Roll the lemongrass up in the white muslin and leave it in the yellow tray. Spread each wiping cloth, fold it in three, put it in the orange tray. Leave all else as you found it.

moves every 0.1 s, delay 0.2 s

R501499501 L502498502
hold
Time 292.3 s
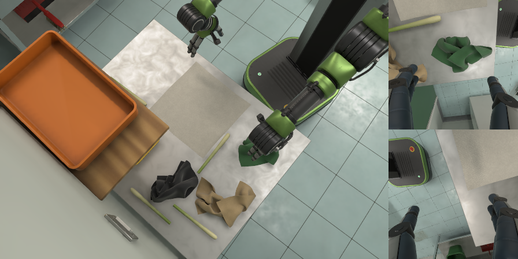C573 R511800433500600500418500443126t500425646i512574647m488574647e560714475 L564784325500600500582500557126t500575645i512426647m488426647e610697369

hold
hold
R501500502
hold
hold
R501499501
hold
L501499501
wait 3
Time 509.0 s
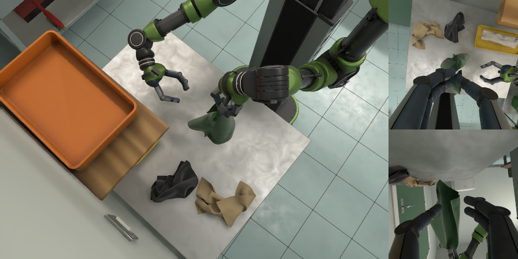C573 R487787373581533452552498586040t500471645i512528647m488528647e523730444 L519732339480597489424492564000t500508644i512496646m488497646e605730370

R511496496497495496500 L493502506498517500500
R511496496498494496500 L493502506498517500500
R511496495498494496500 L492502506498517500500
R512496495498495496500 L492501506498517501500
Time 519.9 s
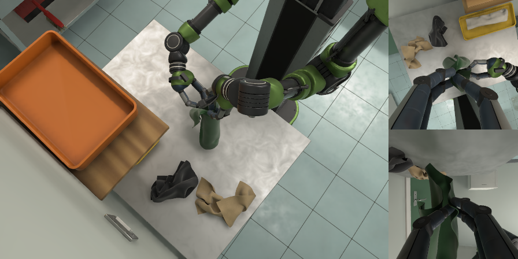C573 R504785361562537431571510570000t500496646i512504647m488505647e544727458 L513737338477597493452495587000t500508644i512496646m488497646e598729365

R481488499505497516500 L505508486502486499500
R482487498506496516500 L504508486502486499500
R482486497506496515500 L504509486501486499500
R483486497505496515500 L503509487501486499500
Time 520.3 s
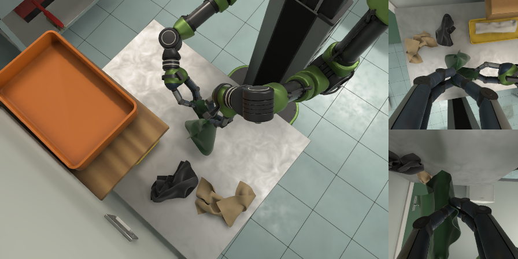C573 R498781361556552436566519573000t500496646i512503646m488505647e543727458 L515739332479597491438493578000t500508644i512496646m488497646e600729366

R483486497505496516500 L503510488501486499500
R484485497505496516500 L503511488501486500500
R485484496505497516500 L503511489502486500500
R485484495505497516500 L502511489502486500500
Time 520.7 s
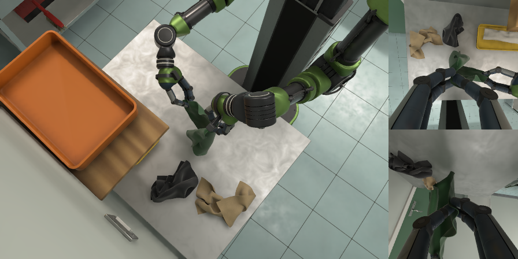C573 R491777360548566443558525578000t500496645i512503646m488505647e542728457 L515743327482598490425493566000t500508644i512496646m488497646e601729366

R485484495506497516500 L501511490502486499500
R485483494506496516500 L501512490501486499500
R486483494506496515500 L501513491501486499500
R487483493505496515500 L500513491501487500500
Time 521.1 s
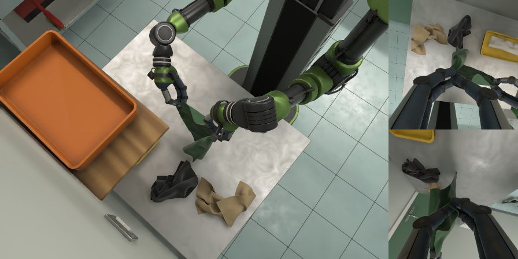C573 R485772358536578449549530582000t500496645i512503646m488505647e539728456 L516747323484598490415492552000t500508644i512496646m488497646e603729367

R487483493505497516500 L499513491501487500500
R488482492505497516500 L499513492502486500500
R489482492505497516500 L499514493502486499500
R489482491505496516500 L498514494502486499500
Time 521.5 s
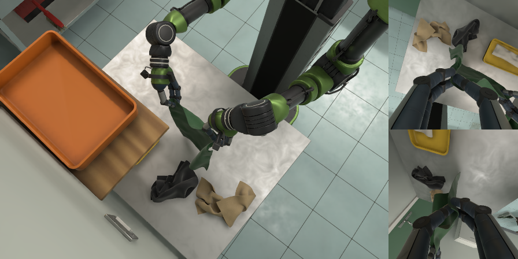C573 R480766356523587456540532586000t500496645i512503646m488505647e536729455 L515752320487599489408492538000t500508644i512496646m488497646e604729368

R490482491505496515500 L498514494501487499500
R492486492504497512500 L498511495501489500500
R495489495503498509500 L498508497501492500500
L499504499500495500500
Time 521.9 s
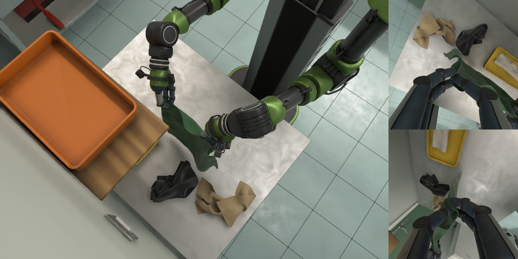C573 R475760353508592463530533589000t500496645i512503646m488505647e533729452 L515757317490599490403493522000t500508644i512496646m488497646e604729368

hold
R500499500500500501500
hold
hold
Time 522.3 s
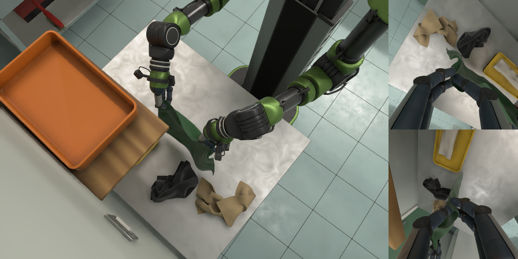C573 R474759352503594465527533590000t500496645i512503646m488505647e532729452 L514759317491599489402493517000t500508644i512496646m488497646e604729368

R501499501
R501499501
hold
hold
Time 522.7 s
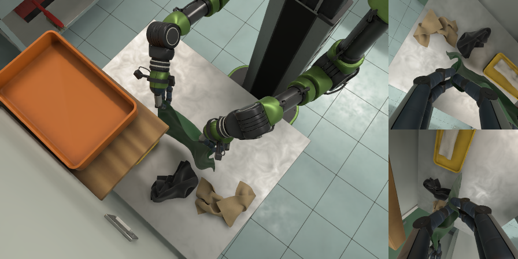C573 R474759351503594465527533590000t500496645i512503646m488505647e532729452 L514759317491599489402493517000t500508644i512496646m488497646e604729368

hold
hold
hold
hold
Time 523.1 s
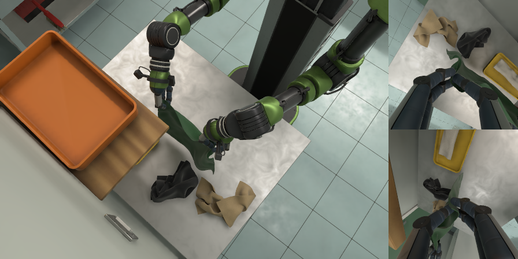C573 R474759352503594465527533590000t500496645i512503646m488505647e532729452 L514759317491599489402493517000t500508644i512496646m488497646e604729368

hold
hold
hold
hold
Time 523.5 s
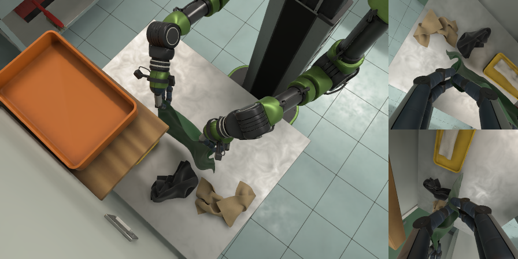C573 R474759352503594465527533590000t500496645i512503646m488505647e532729452 L514759317491599489402493517000t500508644i512496646m488497646e604729368

hold
hold
hold
hold
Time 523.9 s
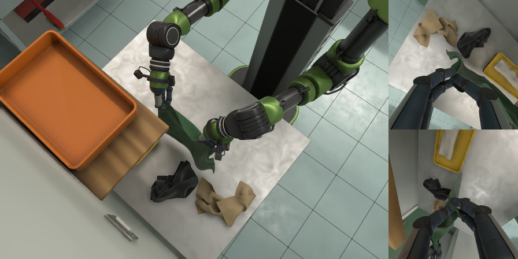C573 R474759352503594465527533590000t500496645i512503646m488505647e532729452 L514759317491599489402493517000t500508644i512496646m488497646e604729368

hold
hold
hold
hold
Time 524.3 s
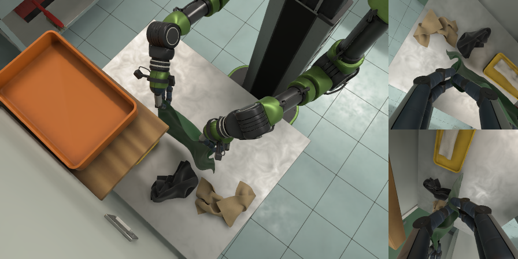C573 R474759352503594465527533590000t500496645i512503646m488505647e532729452 L514759317491599489402493517000t500508644i512496646m488497646e604729368

hold
hold
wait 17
R503505506 L502506503
R505511512 L504514505
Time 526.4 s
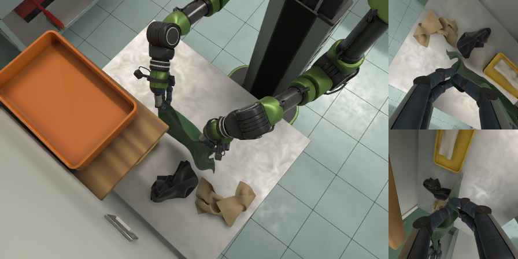C573 R474759352503594465527533590000t500496645i512503646m488505647e532729452 L514759317491599489402493517000t500508644i512496646m488497646e604729368

R509519520 L507525509
R512525525 L510531513
R515529528 L513534517
R517531528 L514534520
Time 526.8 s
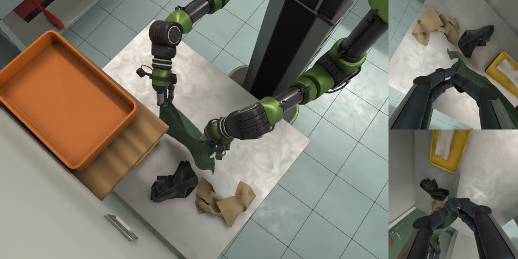C573 R476764357503594465527533590000t500496645i512503646m488505647e537728457 L516766319491599489402493517000t500508644i512496646m488497646e607730371

R518532527 L515533523
R518533527501500500500 L516531525
R519532526 L518530526
R520532526 L519529526
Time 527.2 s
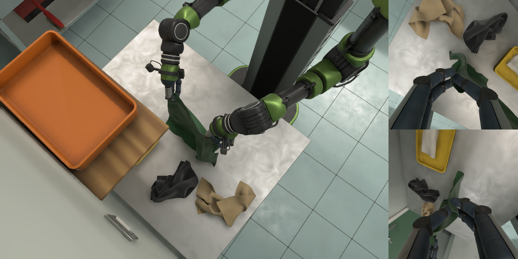C573 R482775366503594465527533591000t500496645i512503646m488505647e544726464 L521778326491599489402493516000t500508644i512496646m488497646e615729376

R521532526501499501500 L520529525501499500500
R520532526 L520529525502499499500
R520531525502498501500 L520530525503498499500
R520531525 L520530525503498498500
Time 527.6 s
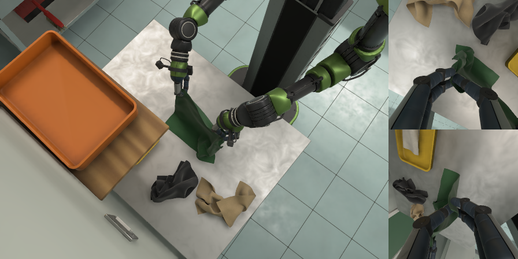C573 R489787375503594466526532591000t500496645i512503646m488505647e551723471 L527788335491599490401493516000t500508644i512496646m488497646e624728381

R521531525502498501500 L519529524503498498500
R521531525502498501500 L520529524503498498500
R520530524 L519529523503498498500
R519529522502499500500 L520529523503498498500
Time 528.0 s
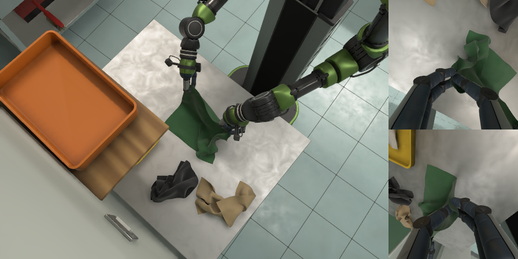C573 R496798383503595468524530592000t500496645i512503646m488505647e556720475 L534798343494600493401495513000t500508644i512496646m488497646e630727383

R518527521 L518526521
R517525520 L517524520501499499500
R517523519 L515523518
R516522518 L515522517
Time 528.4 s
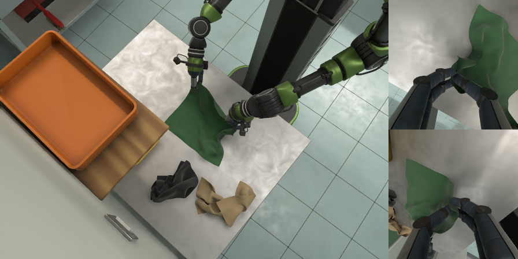C573 R502807391503595470523529593000t500496645i512503646m488505647e559718477 L540808351496600496401497511000t500508644i512496646m488497646e635725383

R515522517 L515522517
R514522517 L514521516
R512520515 L512520514
R510517512 L510517511
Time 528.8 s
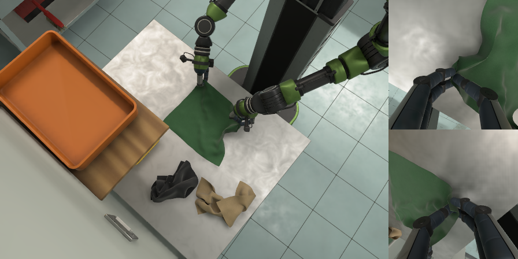C573 R508815397503595470523529593000t500496645i512503646m488505647e561717478 L545816357496600496401497511000t500508644i512496646m488497646e639724382

R507513508 L507512508
R505509506 L505508506
R502505503 L502504503
hold
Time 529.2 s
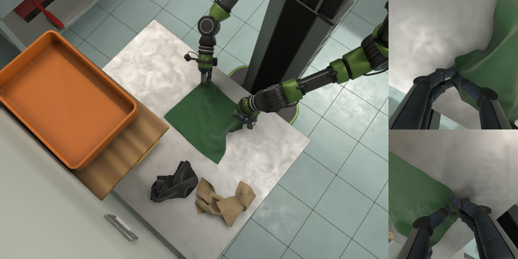C573 R511820400503595470523529593000t500496645i512503646m488505647e562716477 L548820360496600496401497511000t500508644i512496646m488497646e641724381

hold
L500501500
hold
hold
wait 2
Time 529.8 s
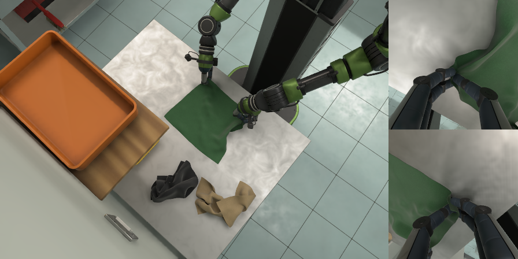C573 R511821401503595470523529593000t500496645i512503646m488505647e563716477 L549821360496600496401497511000t500508644i512496646m488497646e641724381

L499500500
R499500499 L498500500
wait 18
R500500501
R500500502501499501500t500520488i500486492m500483491 L502500500t500483490i500513493m500513493
R501500503501497501500t500501496i500503498m500501497 L503500499t500499497i500497498m500496498
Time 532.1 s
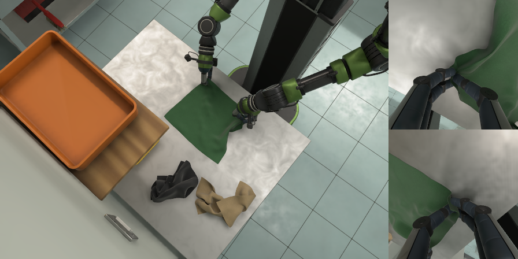C573 R511821400503595470523529593000t500496645i512503646m488505647e562717477 L548821360496600496401497511000t500508644i512496646m488497646e640724381

R501499504502496502500t500486499i500520500m500520499 L504500499t500517501i500481501m500479501
R501499504503495502500t500479501i500519501m500518500 L504499500t500522502i500479501m500480501
R501499504503495503500t500473501i500524501m500523500 L505499500t500522502i500478501m500477501
R501499504503494503500t500484501i500513501m500512500 L505499500t500510501i500488500m500488500
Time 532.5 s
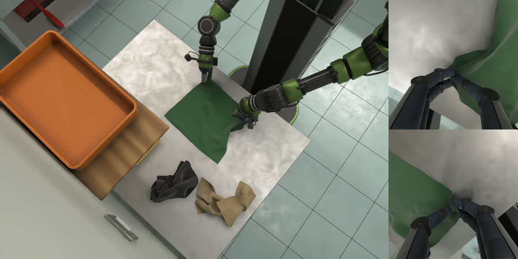C573 R511821401502596472519527594007t500489644i512513646m488513646e563716476 L549821360496600496401497511012t500515644i512486646m488487646e641724382

R501499504503494503500t500493500i500507500 L505499500i500495500
R501498504504494502500 L504499500
R501498504504494502500 L504499499
R501499504504494502500 L504499499
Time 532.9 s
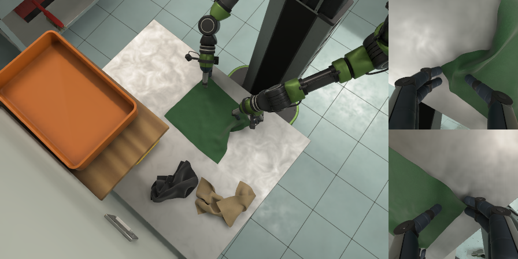C573 R511820403501597475512524596043t500470645i512529647m488529646e563716477 L551821360496600496401497511042t500530646i512471646m488471646e642723382

R501499504503494503500 L505499499
R501498504503494503500 L504497499
R499491500503495503500 L503490498
R496483496503495502500 L502482496
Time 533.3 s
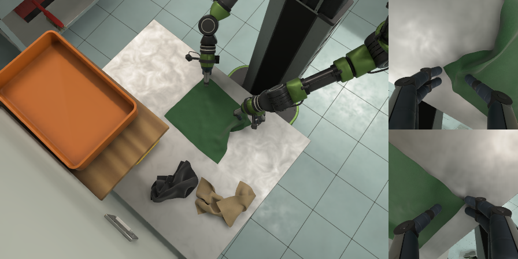C573 R512820404500598480504520598043t500470645i512529647m488529646e563716478 L552820359496600496401497511042t500530646i512471646m488471646e643723384

R494478493503496502500 L501477493
R493476492503496502500 L500476490500501500500
R492478491503495502500 L499476487500505499500
R491480490503495502500 L500476485500511499500
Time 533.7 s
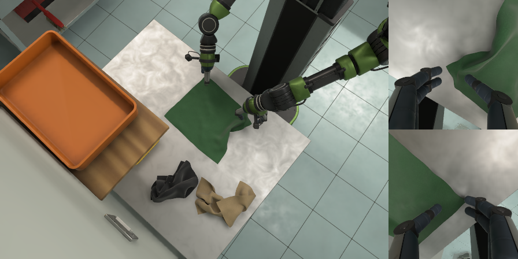C573 R510814403498599483498517599043t500470645i512529647m488529646e562715481 L553814358496600496401497511042t500530646i512471646m488471646e645721386

R491482489503495502500 L500476482500515499500
R491483489503496502500 L500477481499517499500
R491485489503496502500 L499481482499515500500
R491486488502496502500 L499486486500512500500
